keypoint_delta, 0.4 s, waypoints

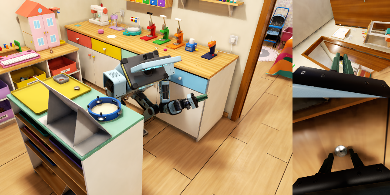R -89 1585 1296, 0 100 -1, -75 1 66, 50. L 452 870 1389, 88 -47 -8, 47 88 3, 11. Base. Camera 1608, 1 54 84, 100 -3 0

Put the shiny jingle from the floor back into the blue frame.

R499513498500499499500499499 L500500500495490500505510500 B500500500
